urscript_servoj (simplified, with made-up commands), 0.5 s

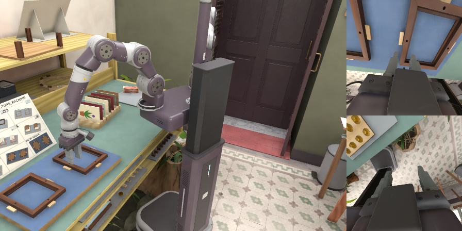R joints 53 -2 38 118 0 26 -52, 224 -401 172, 0 -1 -100, -1 -100 1, 71. L joints 83 27 36 90 2 27 -66, 111 566 87, 1 -1 -100, 32 -95 1, 33. Torso joints 793. Base. Camera -788 947 786, 60 -65 -46, -71 -70 6
right: servoj([0.9163, -0.0371, 0.6629, 2.0564, -0.0019, 0.4493, -0.9062])
right: rq_move(62)
left: servoj([1.4449, 0.4766, 0.6254, 1.5774, 0.0296, 0.4707, -1.1451])
left: rq_move(165)
set_torso([0.793])
set_base([0.000, 0.000, 0.0000])

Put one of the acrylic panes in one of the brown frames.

right: servoj([0.9258, -0.0403, 0.6635, 2.0597, 0.0032, 0.4478, -0.9203])
left: servoj([1.4521, 0.4717, 0.6271, 1.5823, 0.0342, 0.4686, -1.1563])
set_base([-0.075, -0.025, 0.0572])
